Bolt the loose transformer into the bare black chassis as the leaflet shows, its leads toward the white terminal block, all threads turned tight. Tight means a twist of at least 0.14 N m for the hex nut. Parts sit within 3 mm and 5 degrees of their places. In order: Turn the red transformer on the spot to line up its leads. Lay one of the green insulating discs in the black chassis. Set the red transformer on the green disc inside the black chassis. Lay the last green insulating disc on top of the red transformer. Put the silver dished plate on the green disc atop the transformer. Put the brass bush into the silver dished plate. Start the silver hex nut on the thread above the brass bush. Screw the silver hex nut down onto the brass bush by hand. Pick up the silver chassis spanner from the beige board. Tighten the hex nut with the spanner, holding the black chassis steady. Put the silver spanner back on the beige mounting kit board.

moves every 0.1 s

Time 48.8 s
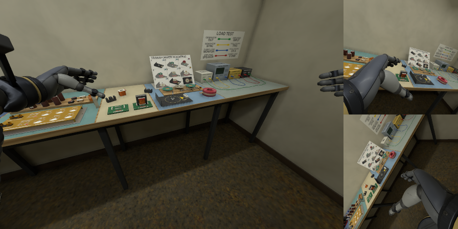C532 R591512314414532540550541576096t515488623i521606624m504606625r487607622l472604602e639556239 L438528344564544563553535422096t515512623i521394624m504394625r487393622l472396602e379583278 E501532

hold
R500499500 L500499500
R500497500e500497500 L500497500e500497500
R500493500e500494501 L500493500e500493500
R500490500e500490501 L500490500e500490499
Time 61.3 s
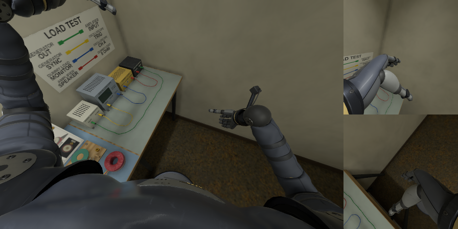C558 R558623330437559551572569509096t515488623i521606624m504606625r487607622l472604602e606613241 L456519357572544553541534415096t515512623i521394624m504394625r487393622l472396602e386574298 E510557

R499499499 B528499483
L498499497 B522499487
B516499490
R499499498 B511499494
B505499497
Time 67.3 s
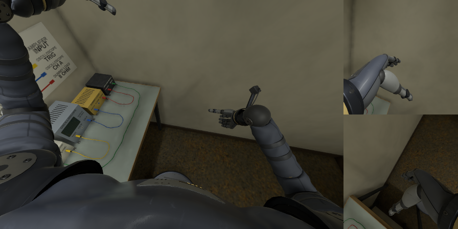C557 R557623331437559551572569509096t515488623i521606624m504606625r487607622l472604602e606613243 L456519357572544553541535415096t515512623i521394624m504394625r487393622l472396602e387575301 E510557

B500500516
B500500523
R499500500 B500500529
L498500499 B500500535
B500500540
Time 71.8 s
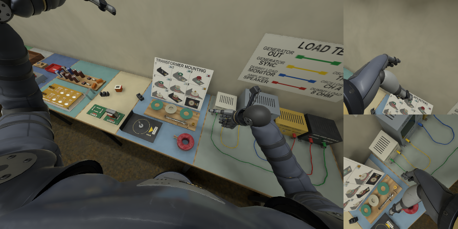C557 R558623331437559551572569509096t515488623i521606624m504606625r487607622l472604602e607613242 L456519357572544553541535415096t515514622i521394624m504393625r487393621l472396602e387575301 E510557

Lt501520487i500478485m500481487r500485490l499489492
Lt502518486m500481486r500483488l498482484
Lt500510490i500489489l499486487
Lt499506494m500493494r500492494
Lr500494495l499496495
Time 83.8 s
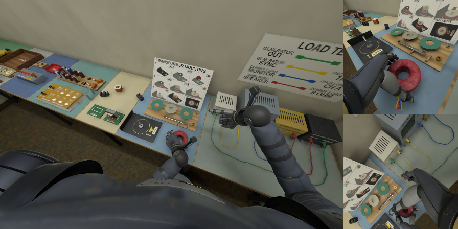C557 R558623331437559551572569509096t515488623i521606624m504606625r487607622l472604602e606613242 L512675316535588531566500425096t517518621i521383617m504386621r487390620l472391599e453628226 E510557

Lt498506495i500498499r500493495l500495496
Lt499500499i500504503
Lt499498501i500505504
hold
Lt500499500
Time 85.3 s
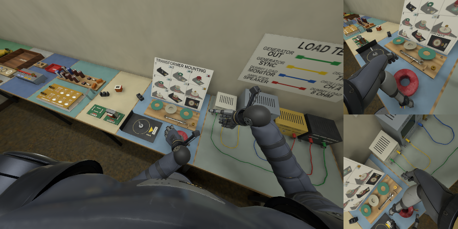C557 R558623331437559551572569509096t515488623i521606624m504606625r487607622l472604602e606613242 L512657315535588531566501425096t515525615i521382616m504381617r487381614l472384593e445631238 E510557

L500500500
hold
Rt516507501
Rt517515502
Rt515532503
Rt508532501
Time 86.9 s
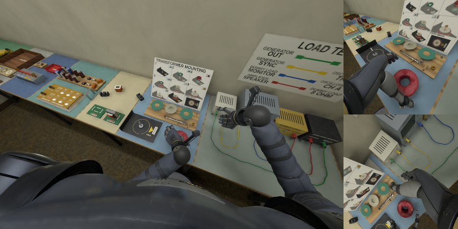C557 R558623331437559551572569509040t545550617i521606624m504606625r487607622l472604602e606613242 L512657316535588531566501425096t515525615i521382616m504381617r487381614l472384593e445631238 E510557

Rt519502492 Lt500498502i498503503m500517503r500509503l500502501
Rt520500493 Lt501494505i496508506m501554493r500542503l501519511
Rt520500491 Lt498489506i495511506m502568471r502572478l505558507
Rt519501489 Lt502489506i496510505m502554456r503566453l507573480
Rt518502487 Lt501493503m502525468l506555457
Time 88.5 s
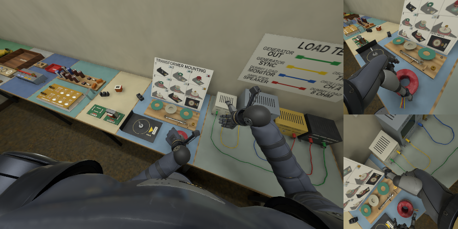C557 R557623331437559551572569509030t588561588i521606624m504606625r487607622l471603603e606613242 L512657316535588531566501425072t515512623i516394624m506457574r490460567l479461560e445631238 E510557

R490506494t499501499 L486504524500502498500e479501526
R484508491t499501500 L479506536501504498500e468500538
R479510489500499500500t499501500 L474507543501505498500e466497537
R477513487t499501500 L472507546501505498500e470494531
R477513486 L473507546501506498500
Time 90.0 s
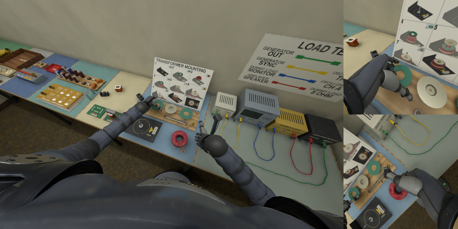C557 R526641312436559550572569511029t586562587i521606624m504606625r487607622l471603603e589625232 L474668382552582525544499410072t515512623i516394624m506457574r490460567l479461560e413617283 E510558

R495502497 L492502514
R499501498
L500500499
L500500499500500500500
hold
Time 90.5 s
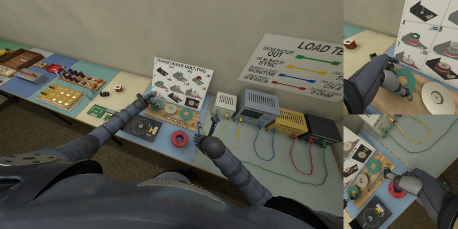C557 R524642311436559550571569511030t586561587i521606624m504606625r487607622l471603603e588625231 L470668387553581524542499409072t515512623i516394624m506457574r490460567l479461560e413615286 E510558

hold
hold
hold
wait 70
L500510499
L500519499
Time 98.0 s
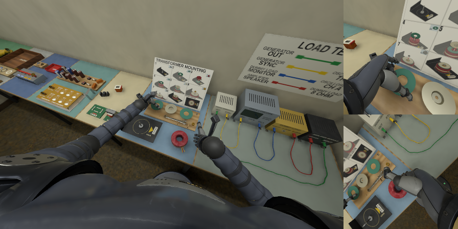C557 R524642311436559549571569511030t586561587i521606624m504606625r487607622l471603603e588625231 L470670387553581524542499409072t515512623i516394624m506457574r490460567l479461560e414615286 E510557

L500521499e507503501
L500517499
L500510499
hold
L500499500
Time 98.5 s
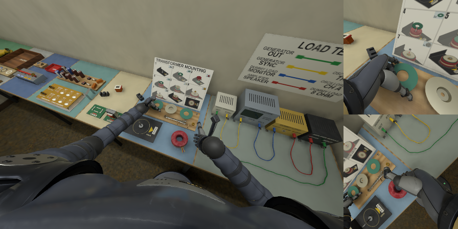C557 R524642311436559549571569511030t586561587i521606624m504606625r487607622l471603603e588625231 L471677387553581524542499409072t515512623i516394624m506457574r490460567l479461560e416617285 E510557

hold
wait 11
Lt500492502i500510502
hold
Li500509501
Lt499498501i499503501r500500499
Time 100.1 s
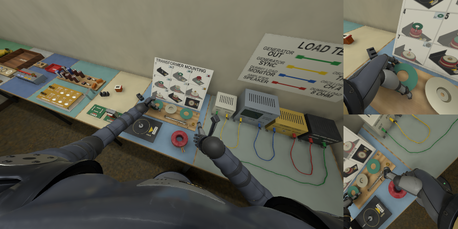C557 R524642311436559549571569511030t586561587i521606624m504606625r487607622l471603603e588625231 L470677387553581524542499409064t515508624i516401625m506457574r490460567l479461560e416617286 E510557

Lt500493502i500508502m500500498r500500498l500500499
Lt500488503i500513503m500500497r500500497l501500497
Lt500486503i501515502m500500497r500500497
Li500514502m500500497r500500497l501499497
L500495500m500500497r500500497l501499497
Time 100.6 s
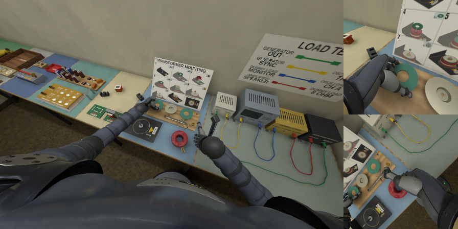C557 R524642311436559549571569511030t586561587i521606624m504606625r487607622l471603603e588625231 L470677387553581524542499409062t516507625i516403626m506457571r490460563l479461557e416617286 E510557

L500481500m500500497r500500497
L499466498500499500500m500500497r500500497l500500498
L495456492500496500500
L491457481500493500500m500500497r500499497l500500498e479496486
L485470469500487500500e481502475
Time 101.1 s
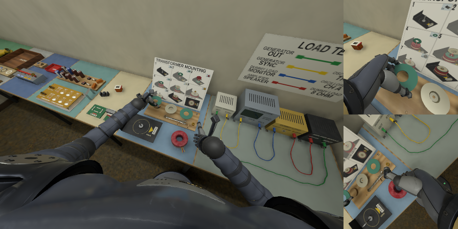C557 R524642311436559549571569511030t586561587i521606624m504606625r487607622l471603603e588625231 L468660383551581527547499412062t515507625i515403626m506457567r491460559l479460553e408615282 E510558

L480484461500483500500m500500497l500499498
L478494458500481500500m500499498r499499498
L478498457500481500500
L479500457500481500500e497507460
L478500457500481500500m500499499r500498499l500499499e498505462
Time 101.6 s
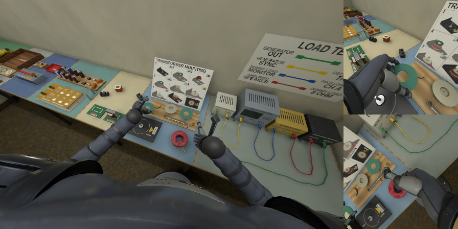C557 R524642311436559549571569511030t586561587i521606624m504606625r487607622l471603603e588625231 L457655361539581543574499433062t515507625i515403626m506456564r490458556l478459551e404619261 E510558

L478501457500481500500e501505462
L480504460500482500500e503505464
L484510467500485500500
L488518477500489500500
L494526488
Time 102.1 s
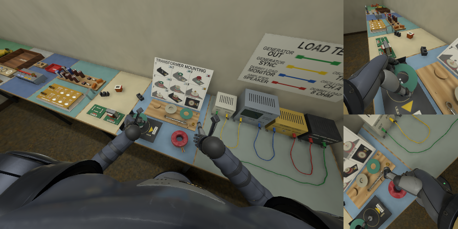C557 R524642311436559549571569511030t586561587i521606624m504606625r487607622l471603603e588625231 L447657344527581552589499455061t515506625i515404626m506455563r490457556l478458550e406621244 E510558

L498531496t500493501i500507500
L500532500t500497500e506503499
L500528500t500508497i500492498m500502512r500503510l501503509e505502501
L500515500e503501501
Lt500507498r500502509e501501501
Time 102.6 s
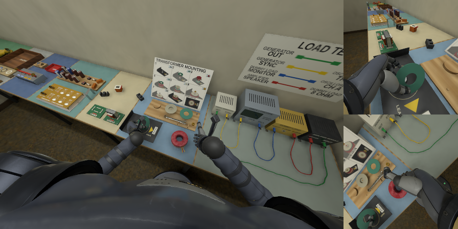C557 R524642311436559549571569511030t586561587i521606624m504606625r487607622l471603603e588625231 L446673342525581552591499458046t516497626i515413626m506457569r490459560l479461555e408622242 E510557

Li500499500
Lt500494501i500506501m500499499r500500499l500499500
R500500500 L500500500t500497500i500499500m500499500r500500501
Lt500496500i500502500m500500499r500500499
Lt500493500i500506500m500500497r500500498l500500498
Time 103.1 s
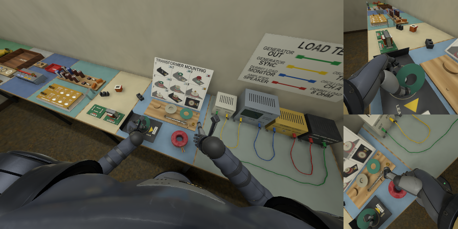C557 R524642311436559549571569511030t586561587i521606624m504606625r487607622l471603603e588625231 L446673342525581553591499458049t515498625i515410626m506456574r490460566l479461559e408622242 E510557

L500499500t500505500i500494500m500500501r500500501l500500501
L500489498t500514499i500487499m500500501r500500501
L501475495t500517498i500483498
L503462493499501502500i500489498e492495500
L504456492498503505500e490495505
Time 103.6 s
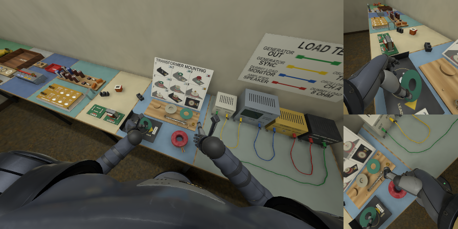C557 R524642311436559549571569511030t586561587i521606624m504606625r487607622l471603603e588625231 L446663340525582552590500457069t515511623i515396624m506456574r490460566l478461560e406621242 E510558

L505467495497506509500i500498499
L506485500495509512500
L507495502494510513500
L507499502494510514500
L507500502495511514500
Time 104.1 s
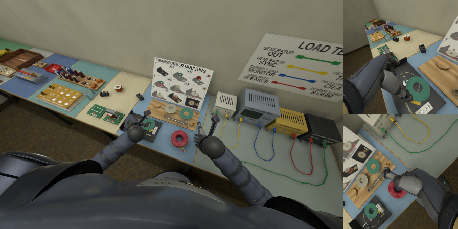C557 R524642311436559549572569511030t586561587i521606624m504606625r487607622l471603603e588625231 L449654338513590541581514443069t515512623i515398625m506456574r490460566l478461560e405621248 E510557

L507500502495511514500
L507500502494510514500
L507500502494510513500
L507500502494510513500
L507500501494510514500e501499517
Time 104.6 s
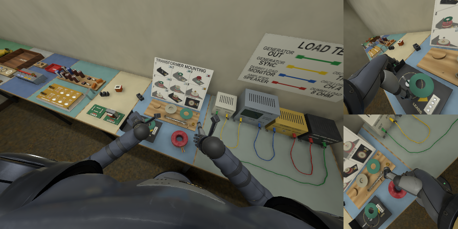C557 R524642311436559549572569511030t586561587i521606624m504606625r487607622l471603603e588625231 L452654339498595531565525428069t515512623i515398625m506456574r490460566l478461560e406621256 E510557

L507500501495510514500
L507500502495510514500
L507500501494510513500
L507500501494510513500
L507501501494510514500
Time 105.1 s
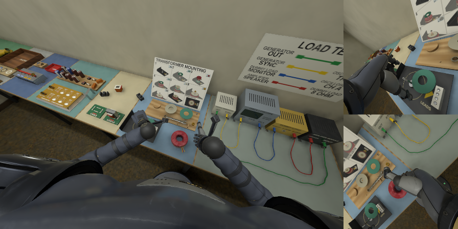C557 R524642311436559549571569511030t586561587i521606624m504606625r487607622l471603603e588625231 L455654340476594523540531414069t515512623i515398625m506456574r490460566l478461560e408620264 E510557

L508501501494510514500
L507501501494510514500
L507501501495511513500
L508501501495511513500
L507501501494510514500e504497514
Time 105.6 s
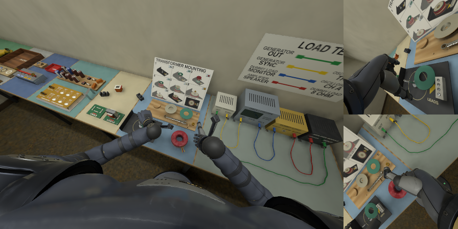C557 R524642311436559549571569511030t586561587i521606624m504606625r487607622l471603603e588625231 L458655340458589520516529406069t515512623i515398625m506456574r490460566l478461560e410620271 E510557

L507501501494510514500
L507501501494510513500
L507501500494510513500
L506501500495510514500
L505505500495510514500
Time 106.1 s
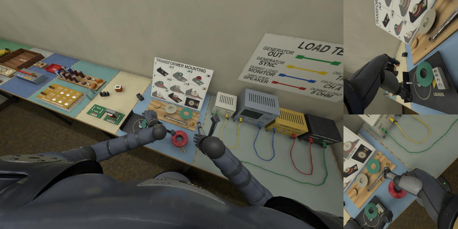C557 R524642311436559549571569511030t586561587i521606624m504606625r487607622l471603603e588625231 L461655340440577520491519402069t515512623i515398625m506456574r490460566l478461560e413619277 E510557

L505509501494510513500
L503515501494510513500
L500520500495510513500
L499519500495508511500
L499515500496506508500
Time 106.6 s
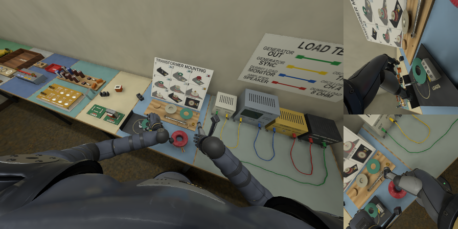C557 R524642311436559549572569511030t586561587i521606624m504606625r487607622l471603603e588625231 L462662341425561526469503405069t515512623i515398625m506456574r490460566l478461560e415619280 E510557

L500508500498504504500
L500503499
hold
hold
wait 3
Li501496499m500500501
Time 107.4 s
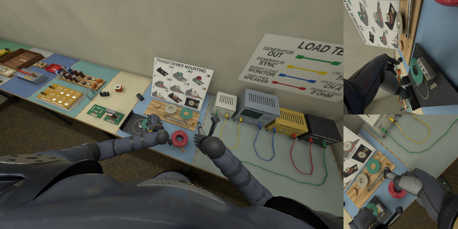C557 R524642311436559549571569511030t586561587i521606624m504606625r487607622l471603603e588625231 L462665341424559528466500406069t515512623i515398625m506456574r490460566l478461560e415619280 E510557

Li503496499m499499514
Li506496499m499486535
Li507498500m499456547
Lm501446536
Lm501452516
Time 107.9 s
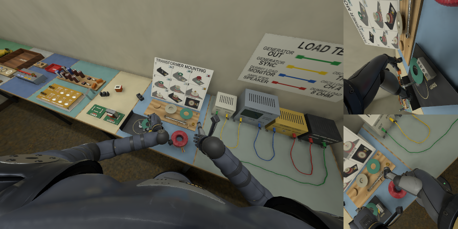C557 R524642311436559549571569511030t586561587i521606624m504606625r487607622l471603603e588625231 L462665341424559528466500406093t515512623i523395624m505412625r490460566l478461560e415619280 E510557

Lm501476502
Lm501488500
hold
hold
hold
L499500501498500495500e494497503
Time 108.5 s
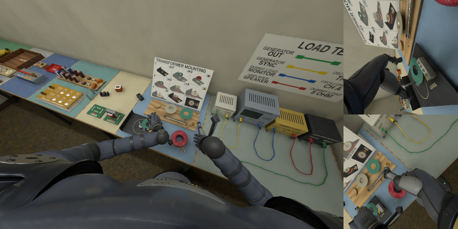C557 R524642311436559549571569511030t586561587i521606624m504606625r487607622l471603603e588625231 L462665341424559528466500406096t515512623i523394624m507394626r490460566l478461560e415619280 E510557

L498501503496500490500
L497501505494500486500
L497501505492500484500
L497501505492500483500
L496502505493500483500
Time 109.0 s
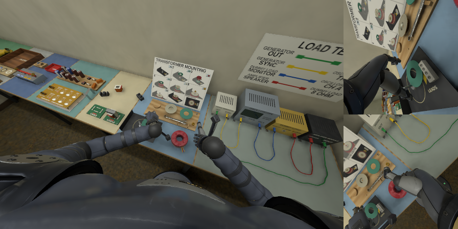C557 R524642311436559549571569511030t586561587i521606624m504606625r487607622l471603603e588625231 L461666343439577521466498406096t515512623i523394624m507394626r490460566l478461560e407615279 E510557

L496502505493500483500
L496502505492500483500
L496503505492500483500
L496503505492500483500
L496503505492500483500e482485500
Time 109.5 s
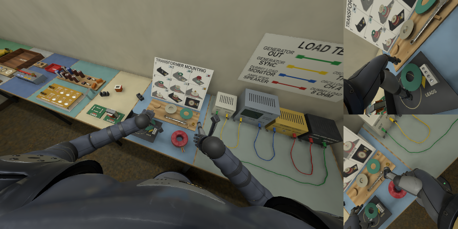C557 R524642311436559549571569511030t586561587i521606624m504606625r487607622l471603603e588625231 L460668345470595507465495407096t515512623i523394624m507394626r490460566l478461560e398610277 E510557

L496503506493500484500
L497502505495500486500
L498501503496500490500
L499501501498500495500
hold
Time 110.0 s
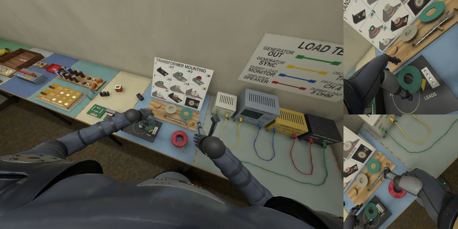C557 R524642311436559549572569511030t586561587i521606624m504606625r487607622l471603603e588625231 L460669347491600498463495407096t515512623i523394624m507394626r490460566l478461560e392605277 E510557

hold
hold
L499510498501503500500
L499519497502506500500
L499520497502505500500
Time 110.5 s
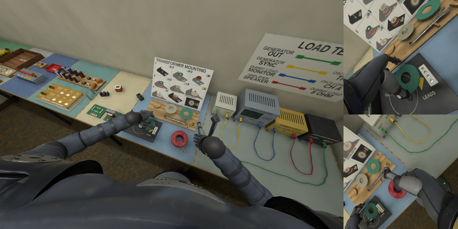C557 R524642311436559549572569511030t586561587i521606624m504606625r487607622l471603603e588625231 L459674346491600500459496409096t515512623i523394624m507394626r490460566l478461560e392605276 E510557

L500516499
L500509499
hold
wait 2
Lt500491501i500504501m500504499
Lt500490501i500512501m500512499
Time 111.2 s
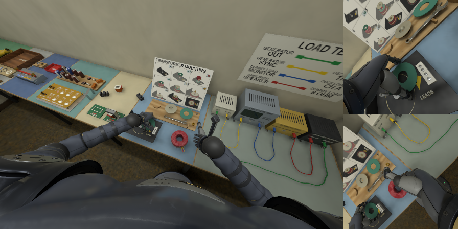C557 R524642311436559549571569511030t586561587i521606624m504606625r487607622l471603603e588625231 L459678346491600501458497409096t515510623i523395625m507394626r490460566l478461560e393606275 E510557

Li501512501m500511500
Lt500498500i501500500m500500501
L500500500t500492502i500501501m500499501r500500499l500500499
Lt500487502i499504502m500502500r500500497l500500497
Lt500485502i499508502m500506500l501500497
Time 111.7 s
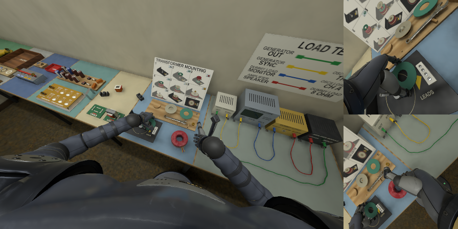C557 R524642311436559549571569511030t586561587i521606624m504606625r487607622l471603603e588625231 L459678346491600501458497409089t515503625i524399625m507399626r490460565l478461559e393606275 E510557

Lr500500497
L501497500i499509501m500507500r500500497l501499498
L501486500500500498500l501500498
L501472501500500496500r500500497l500500498
L501462500500500495500t501486501i500508502r500500497l500500498
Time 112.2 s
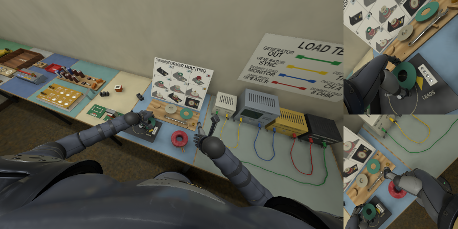C557 R524642311436559549571569511030t586561587i521606624m504606625r487607622l471603603e588625231 L460672346494600501458498409088t515503625i523400625m507400625r490460561l479460555e390604275 E510557

L500458500500500495500
L489465497500500496500r500499497l500499498
L477476493500500497500
L469492490500500498500
L469506491r499499499l500499498
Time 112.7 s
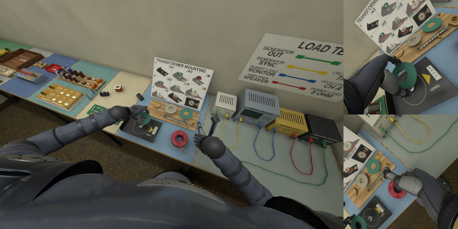C557 R524642311436559549571569511030t586561587i521606624m504606625r487607622l471603603e588625231 L452656344500600501458501409088t515503624i524400625m507400625r490459557l479459552e379592272 E510557

L480519494
L492527498
L499531500i499508502r500498499
L501531501
L500528499e508512500
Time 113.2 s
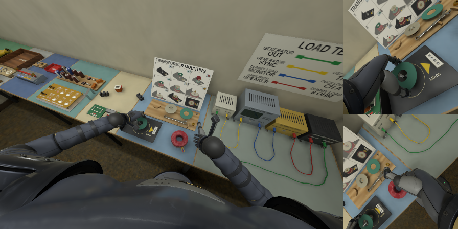C557 R524642311436559549571569511030t586561587i521606624m504606625r487607622l471603603e588625231 L446669342501600501458501409088t515503624i524400626m507400625r490457556l478458551e380594269 E510557

L499524499
L500513500
hold
L501500500
hold
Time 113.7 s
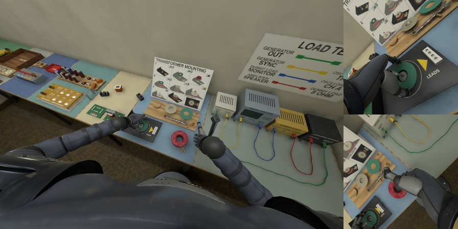C557 R524642311436559549572569511030t586561587i521606624m504606625r487607622l471603603e588625231 L446677342501600501458501409088t515503624i523400626m507400625r490457556l478458551e382597269 E510557

hold
L499499499
L498499499
hold
L500500500
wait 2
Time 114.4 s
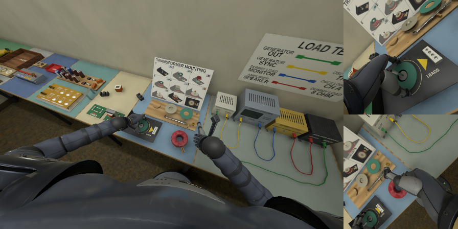C557 R524642311436559549571569511030t586561587i521606624m504606625r487607622l471603603e588625231 L446677342501600501458501409088t515503624i523400626m507400625r490457556l478458551e381597269 E510557

Lt501490501i499506501m500504500
Lt500497500i500502500m500501500
Lt500501500i500499500m500499500
Lt500502500m500498500
Lt500503500i500498500m500497500
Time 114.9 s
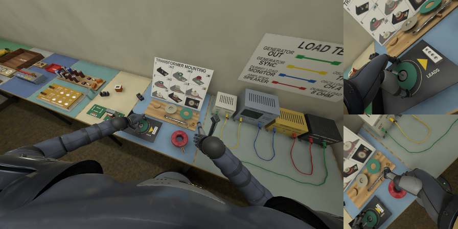C557 R524642311436559549571569511030t586561587i521606624m504606625r487607622l471603603e588625231 L446677342501600501458501409092t515506624i523398625m507398625r490457556l478458551e381597269 E510557

Lt500504500i500497499m500496500
Lt500506499m500495500r500502504l500501504
Li500498499r500501503l500501503
Lr500502507l501502506
Lr500501504l500500503
